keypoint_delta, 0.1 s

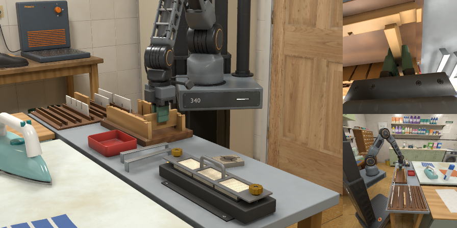R -41 397 1386, 0 100 0, 57 0 -82, 11. Base. Camera 460, -1 27 96, 100 2 0

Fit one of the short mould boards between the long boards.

R500512500507501491494501510 B500500500
